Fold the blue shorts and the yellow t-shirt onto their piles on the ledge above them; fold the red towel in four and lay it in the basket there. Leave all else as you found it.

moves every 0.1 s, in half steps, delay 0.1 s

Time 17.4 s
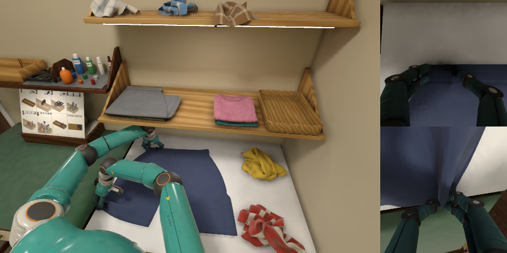C538 R398703371464593491487486402000t500490646i512508646m488504647e482633340 L441705460497594535599508487053t500536645i512466646m488465646e388649390

hold
L500504500500500500500
hold
Lt500496500i500504500m500504500
L502504501t500495500i500505500m500505500
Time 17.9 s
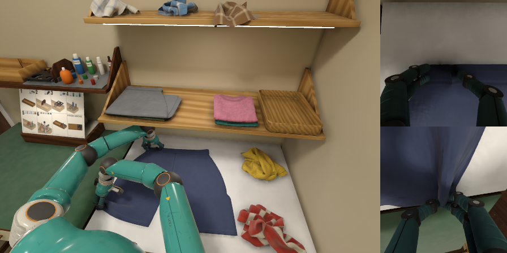C538 R398703371464593491487486402000t500490646i512508646m488504647e482633340 L442705460497594535599508487053t500535645i512466646m488465646e388649390

L504504501
L506504499500500503500t500495500i500505500m500505500
L506504499t500495500i500505500m500505500
L506504499500500503500t500495500i500505500m500505500
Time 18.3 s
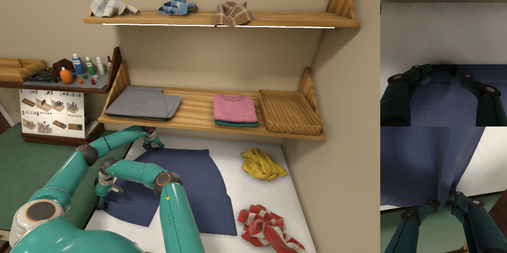C538 R398703371464593491487486402000t500490646i512508646m488504647e482633340 L443705460497594535599508487044t500531645i512471647m488469646e389649390

L506504499499500504500t500495500i500505500m500505500
L506504499499500504500t500496500i500505500m500505500
L506504499502500504500t500496500i500505500m500505500
L506504499502500504500t500496500i500505500m500505500
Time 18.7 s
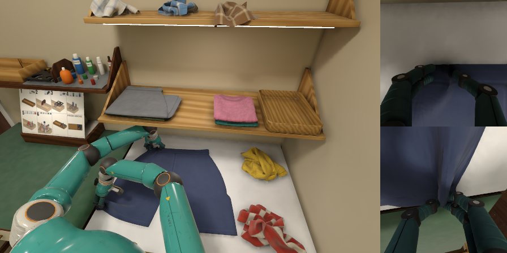C538 R398703371464593491487486402000t500490646i512508646m488504647e482633340 L444705459495594535599510487033t500525645i512477647m488473647e391649391

L506504499499500504500t500496500i500505500m500505500
L506504499499500504500t500496500i500505500m500505500
L506504499501500506500t500496501i500505500m500506500
L506504499t500496501i500505500m500506500
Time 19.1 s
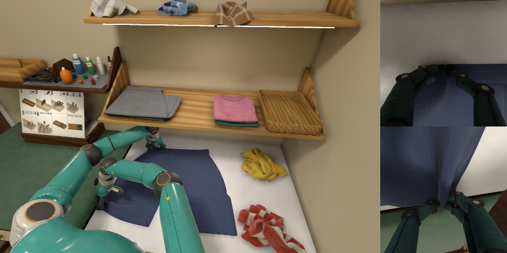C538 R398703371464593491487486402000t500490646i512508646m488504647e482633340 L445705459493593536598513486023t500521645i512483647m488478647e394649391

L506502499t500496500i500505500m500506499
L504502498t500495500i500505500m500506499
L506502499t500495500i500505500m500506500
L506502499t500495500i500505500
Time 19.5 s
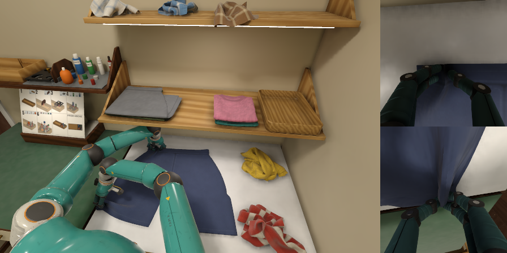C538 R398703371464593491487486402000t500490646i512508646m488504647e482633340 L447705459491593536598514486013t500516645i512488647m488483647e395649391

L506502499t500495500i500505500m500506500
L506502499t500495500i500505500m500507499
Lt500495500i500506500m500507499
L503502500t500494499i500506499m500507499
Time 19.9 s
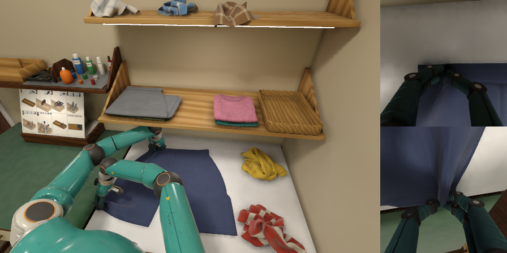C538 R398703371464593491487486402000t500490646i512508646m488504647e482633340 L448705459491593536598515486003t500511646i512493647m488487647e396649391

Lt500493499i500506499m500507499
Lt500498499m500508499
Lt500492496i500508496m500508497
Lt500480490i500517492m500516493
Lt500471483i500524487m500523488
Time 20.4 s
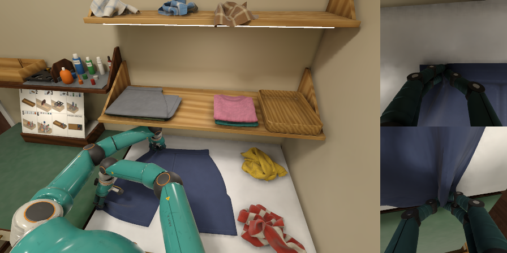C538 R398703371464593491487486402000t500490646i512508646m488504647e482633340 L448705459491593536598515487000t500510646i512495648m488491648e396649391

Lt500469481i500526485m500524487
hold
hold
R500486500502498501500 L502496501504500498500t500472482i500525486
R503468500504496501500 L501488498507500498500
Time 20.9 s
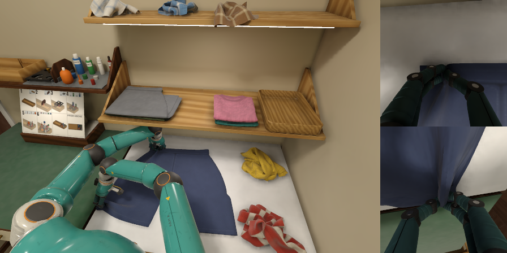C538 R398703371464593491487486402000t500490646i512508646m488504647e482633340 L448705459491593536598515487000t500507646i512495648m488492647e397649391

R504454501506494502500t500525486i500482491m500479489 L501480498508502499500
R509446502505494504500t500519490i500486494m500484492 L500476500510502500500
R514440501505498504500t500513494i500491497m500489495 L503476500513502500500
R520438498505500504500 L507474498513502500500
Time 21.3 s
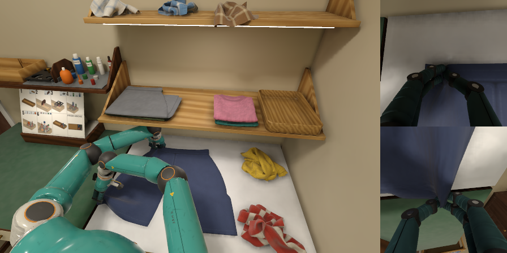C538 R399693372462592494491489401000t500491645i512507646m488503647e486627341 L448700459492590543598515486000t500507645i512495648m488493647e393648391

R525436497505502504500i500491496 L510474498513502500500
R531436497503502503500 L511474499514502499500
R538438498503502503500 L514474499516502500500m500522488
R542440496505502504500 L515476497514502501500
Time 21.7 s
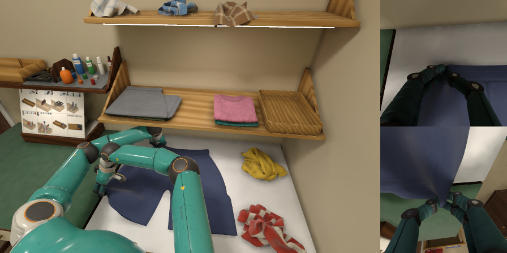C538 R405679371460592498489493401000t500490646i512507646m488503647e495617342 L450694458493585552598516487000t500507645i512495648m488493647e391646391

R545444495505500504500 L517478498513502500500
R545450495503500503500 L517480498513502500500
R542458496502502501500 L515482497511502499500
R541464494502502501500 L515486497510502500500
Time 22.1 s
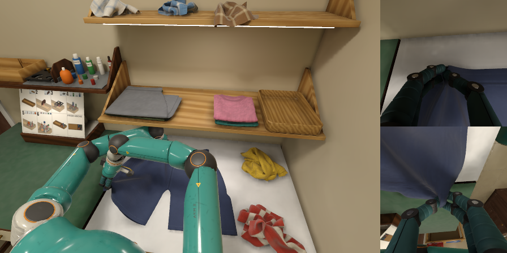C538 R415667370458591501488496401000t500490646i512507646m488503647e507609340 L454689458494579561597518487000t500507645i512495648m488493647e392645391

R538470495502500501500 L514488499510500500500
R534476497502500501500e534476487 L513490497507500501500
R520486498e518482491 L507494498
Re505494497
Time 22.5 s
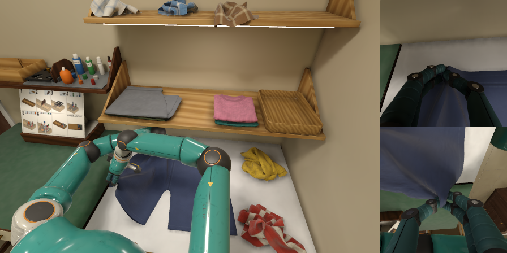C538 R423661370457590503487497401000t500490646i512507646m488503647e516604338 L457687458493575565597519487000t500507645i512495648m488493647e393645391

L499502502501500498500
R499500502
L502500501
hold
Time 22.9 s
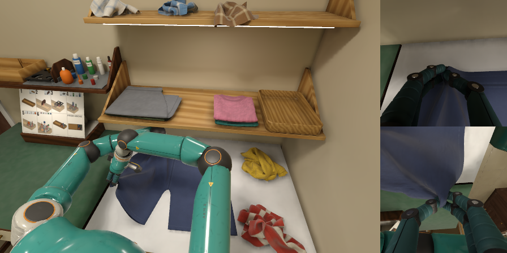C538 R423660370457590503488497401000t500490646i512507646m488503647e516604338 L457687458494575566597519487000t500507645i512495648m488493647e393645391

hold
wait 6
R514492499503500500500 L504496498503502500500
R528482497 L510492498506502499500
R537476496502502501500 L514490499507502501500
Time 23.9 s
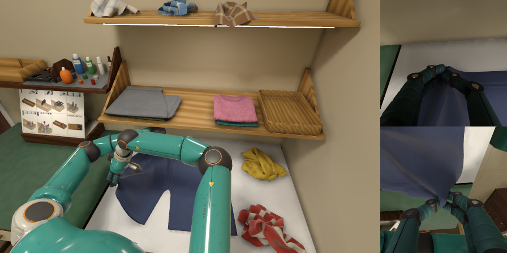C538 R424660370457590503488498401000t500490646i512507646m488503647e517603337 L458686458494575566597519487000t500507645i512495648m488493647e393645391

R539478496 L515490497507502501500
R542478496502500501500 L515492497508500499500
R545478493 L517492498508500499500
R549478494 L520490498507502501500
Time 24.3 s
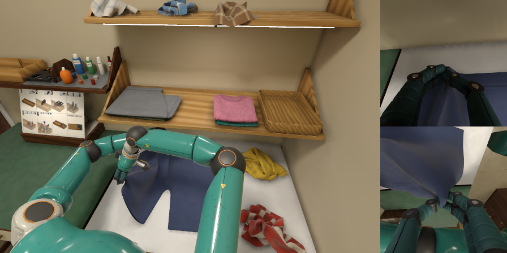C538 R433655369456590505487499401000t500490646i512507646m488503647e526601334 L461684457495571571597520487000t500507645i512495648m488493647e394645391

R553478495500502500500 L520490498507502501500
R556480494 L521492496
R560480493 L524492496504500501500
R565482493 L524492496504500501500
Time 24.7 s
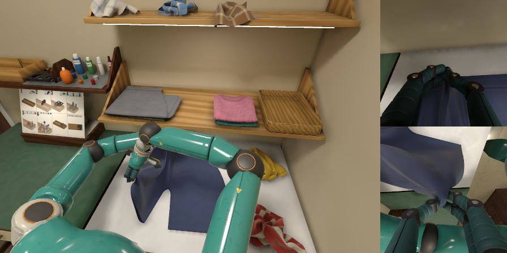C538 R444650367456590506486499401000t500490646i512507646m488503647e536600329 L465682457496567574597521487000t500507645i512495648m488493647e398645392

R566486492 L524494496504502501500
R569490492 L525494497503500503500
R570492493 L528494497
R573496493500500497500 L528496497
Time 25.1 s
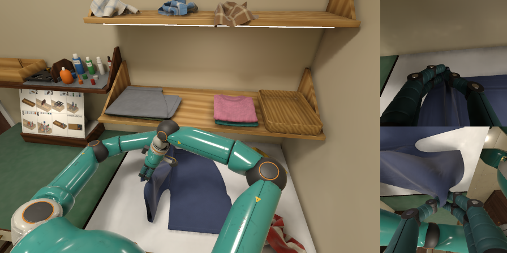C538 R459647366456590506486499401000t500490646i512507646m488503647e547600323 L471681456495565576597522487000t500507645i512495648m488493647e403644391

R574498491 L528498497502502501500
R574498491 L528498497
R577502491500498497500 L529498496500500503500
R577506491 L529500496
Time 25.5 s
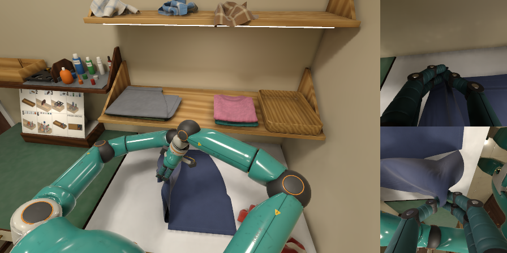C538 R475646364457590506486500401000t500490646i512507646m488503647e558603314 L477680456495565576596523487000t500506645i512496647m488493646e409644391

R577512491498500496500 L529502496
R574516491 L528504497502500501500
R572518491499500494500e530506457 L528504497e533488494
R572522491499500494500 L528506497500500503500e532486493
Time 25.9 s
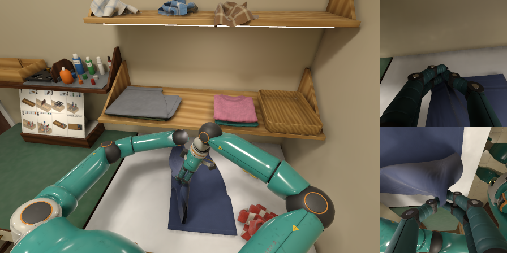C538 R492649362458591505487499401000t500490646i512507646m488503647e567606305 L483681455493565576596525487000t500506645i512497647m488493646e417643389

R572524491499500494500 L525506497e530494491
R569530492499500494500 L525512497
R565532493499500494500 L525510497502500501500
R560534493499500494500 L523512498
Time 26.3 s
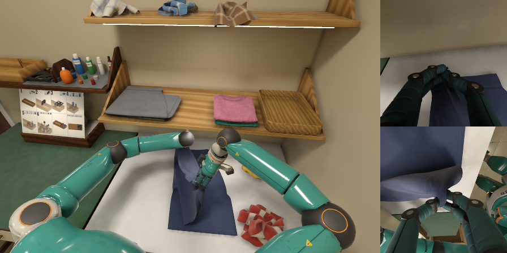C538 R508654361462592505487500401000t500490646i512507646m488503647e573608297 L489683455493565576596526487000t500506645i512497647m488493646e424642387

R558536493499500494500 L521512496500500503500e527496489
R553538495499500494500 L520514498e524492489
R549540496499500494500 L518512500e523496491
R542542496499500494500 L517514498e522502489
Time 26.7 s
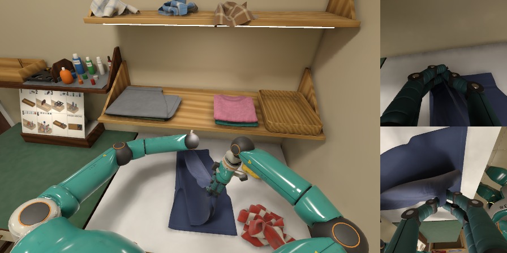C538 R521662359465594504487500401000t500490646i512507646m488503647e576612291 L494685454491564576595528487000t500506645i512497647m488493646e430641385

R539542496498500493500 L514514499502500501500
R535542495498500493500 L514516499
R532542495499500494500 L511518499500500503500
R525540497499502494500 L510514500
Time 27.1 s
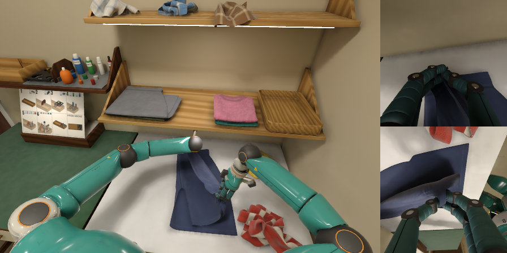C538 R529672359469595503487499401000t500490646i512507646m488503647e578615289 L498689454491564576595528488000t500506645i512497647m488493646e435642382

R521538499499500494500 L508512499
R517536498499500494500 L506514499
R514532499 L504512501
R508520499500500497500 L504506501502500501500
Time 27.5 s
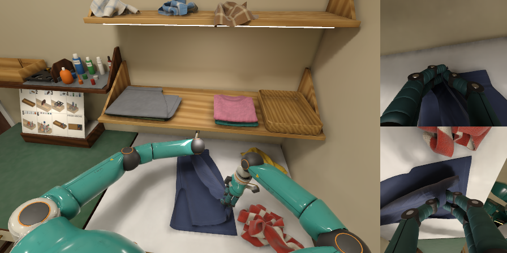C538 R535680358473596503487499401000t500490646i512507646m488503647e579618288 L500692453490564576595529487000t500506645i512497647m488493646e438644380

hold
hold
hold
hold
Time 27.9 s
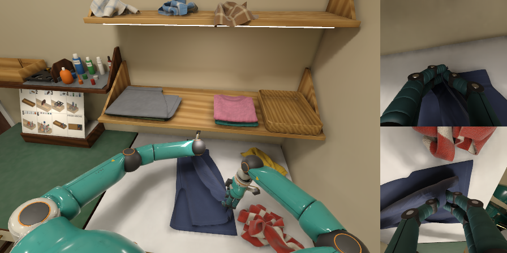C538 R536683358474597503487499401000t500490646i512507646m488503647e579619288 L500693453490564577595530488000t500506645i512497647m488493646e439644380

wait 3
R492486501501500508500 L496496502
R482472500503500518500 L492492501
R476468501504500524500 L489492501
R472468503504500527500 L490492500
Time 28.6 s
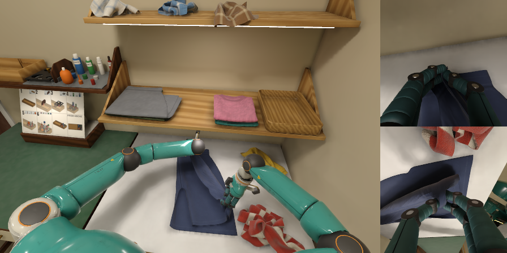C538 R534680358468595504487500401000t500490646i512507646m488503647e579619287 L499692454490563577595530488000t500506645i512497647m488493646e438644380

R472474503503500531500 L487494500
R472478503505500535500e506508487 L486496501
R473484501505500535500 L486498501
R475490503505500535500 L487498503498500499500e484490510
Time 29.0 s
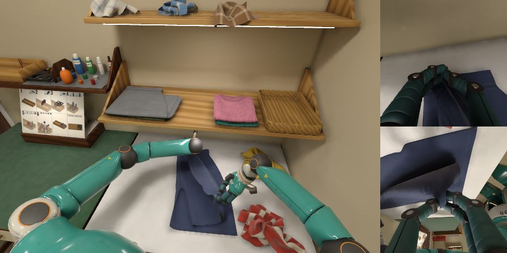C538 R527674359447585506487499401000t500490646i512507646m488504647e580620284 L497691454490563577595530488000t500506645i512497647m488493646e434643383

R477500502505502535500 L487502503498500496500
R482510500505502535500 L487504503498500490500
R484516500505500532500 L487510503497500487500
R484522500504500529500 L487510503499500489500
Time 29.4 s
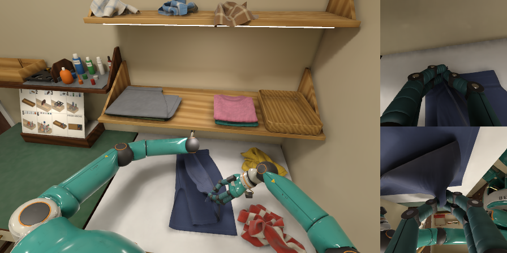C538 R521673359427567510486499401000t500490646i512507646m488504647e582626282 L494691454492565576596526487000t500506645i512497647m488493646e429642385

R489524501504500527500 L489510501498500490500
R493522499504500521500 L492510501499500492500
R496514499503500513500 L496506502
hold
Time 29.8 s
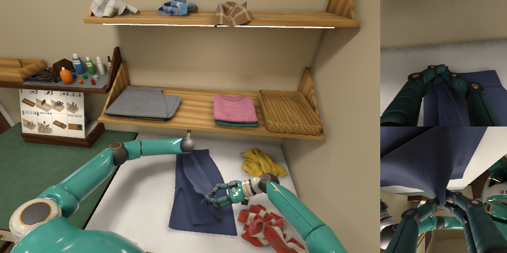C538 R518677359415551511487499401000t500490646i512507646m488504647e582634281 L492693454497566575597518487000t500506645i512497647m488493646e424644387

hold
hold
hold
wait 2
R489482501 L496494499
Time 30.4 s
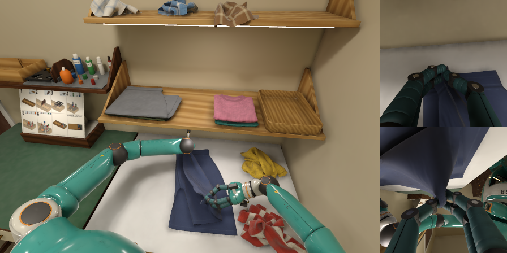C538 R518678359414550511487500401000t500490646i512507646m488504647e582635281 L491693454498565576598518487000t500506645i512497647m488493646e424644387

R477464502500500503500 L492488501501502498500
R470454502501500506500 L486482501503502497500
R466452503501500506500e498478506 L483480502504500495500
R461448504501500506500e497480510 L483480502505500497500
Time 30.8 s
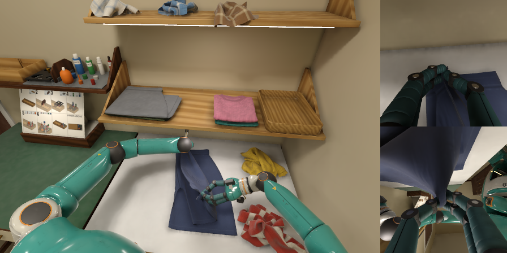C538 R513670360413547511487500401000t500490646i512507646m488504647e582633281 L489690454499564576598517487000t500506645i512497647m488493646e420643388

R453446503501500506500e497482510 L480480502504500498500
R448448504502500507500 L476482501503500497500
R445450507501500508500 L475480503504502495500
R441456506501500508500 L475486503505502497500
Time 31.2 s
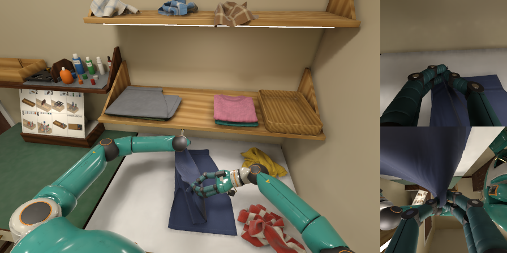C538 R502659361411543512487500401000t500490646i512507646m488504647e582629284 L485685455501562579598515487000t500506645i512497647m488493646e414641390

R437460505502500510500 L475486503504500495500
R437462505501500511500 L475488503504500495500
R437468505501500511500 L473490501504500495500
R439474505501500508500 L475492503504500495500
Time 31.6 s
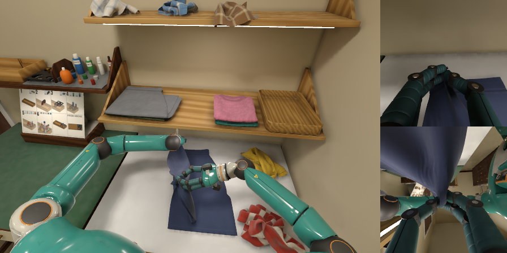C538 R489650362408537512487499401000t500490646i512507646m488504647e580628289 L479683455504559581598512487000t500506645i512497647m488493646e407640391

R442478504502500507500 L477492502
R448482504502500507500 L479496501503500497500
R459486503501500506500 L482498500
R476492501
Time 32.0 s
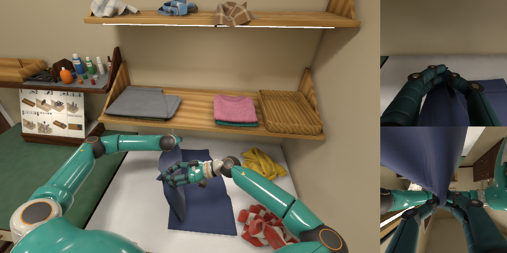C538 R476645362406532512487500401000t500490646i512507646m488504647e577629296 L474681455505557582599510487000t500506645i512497647m488493646e400639392

R492498501500500503500 L499498502
hold
hold
L500500500
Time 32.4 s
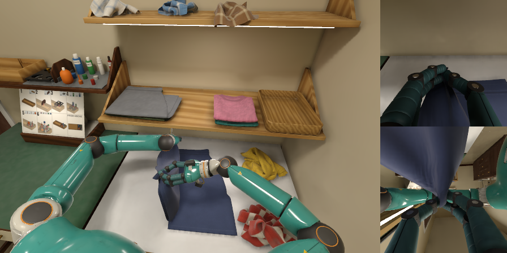C538 R474645363405530512487500401000t500490646i512507646m488504647e576629298 L474681456505557582599510487000t500506645i512497647m488493646e399639392

hold
hold
hold
hold
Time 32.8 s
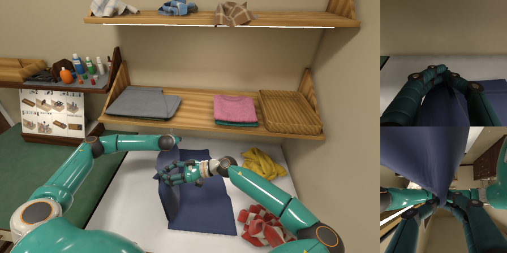C538 R474645363405530512487500401000t500490646i512507646m488504647e576629298 L473681456505557582599510487000t500506645i512497647m488493646e399639392

hold
hold
hold
hold
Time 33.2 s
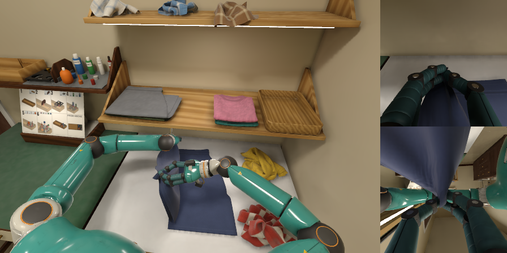C538 R474645363406530512487500401000t500490646i512507646m488504647e576629297 L473681455505557582599510487000t500506645i512497647m488493646e399639392

hold
hold
hold
hold
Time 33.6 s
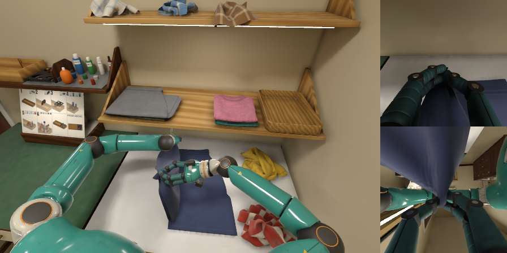C538 R474645363406530512487500401000t500490646i512507646m488504647e576629297 L473681455505557582599510487000t500506645i512497647m488493646e399639392

hold
hold
hold
hold
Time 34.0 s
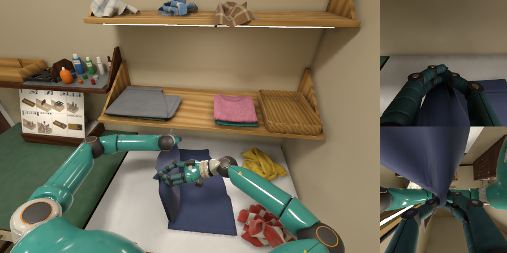C538 R474645363406530512487500401000t500490646i512507646m488504647e576629297 L474681455505557582599510487000t500506645i512497647m488493646e399639392

R480498499 L494500501
R460494498 L492500501
R454494499 L490500502
R459496500 L493500502
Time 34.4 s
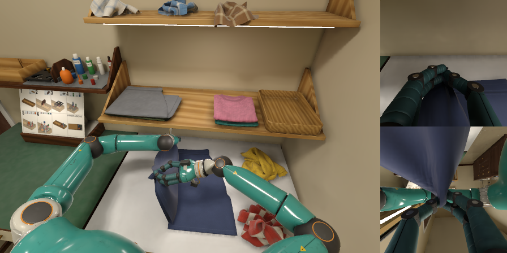C538 R469644363405530512487499401000t500490646i512507646m488504647e575629300 L472681456505557582599510487000t500506645i512497647m488493646e398639392

R467496499 L496500502
R476498498
R488502498 L501500498
R504508498 L506502499
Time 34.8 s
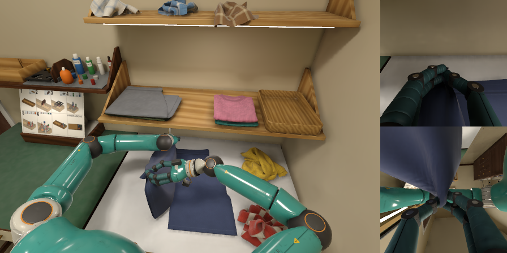C538 R462644362406530512487500401000t500490646i512507646m488504647e572627304 L472681456505557582599510487000t500506645i512497647m488493646e397639392

R525518497 L516506500
R541528497 L524508499
R547532497 L527508496
R545534495e517514470 L524508496
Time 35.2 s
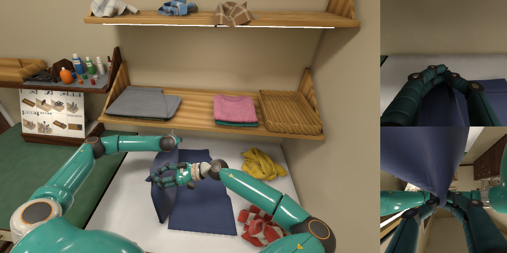C538 R468648362406530512487500401000t500490646i512507646m488504647e574630301 L475682455505557582599510487000t500506645i512497647m488493646e400640392

R542534496e513512472 L521508499499500502500
R539534496e513516472 L521510499497500503500
R542532496e512516473 L521508499
R542538496498500499500e512520473 L518516497497500503500
